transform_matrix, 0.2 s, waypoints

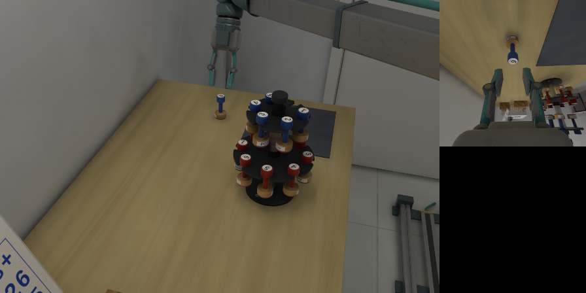R 802 -475 104, 0 42 -91, -100 0 0, 36. Base. Camera 526 562 664, 21 -79 -58, -96 -27 1
matrix: -0.003 -1.000 -0.002 0.802 -0.907 0.002 0.420 -0.475 -0.420 0.003 -0.907 0.104; gripper: 0.036
base: 0.000 0.000 0.000

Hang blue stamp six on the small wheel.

matrix: -0.003 -1.000 -0.002 0.802 -0.907 0.002 0.420 -0.475 -0.420 0.003 -0.907 0.083
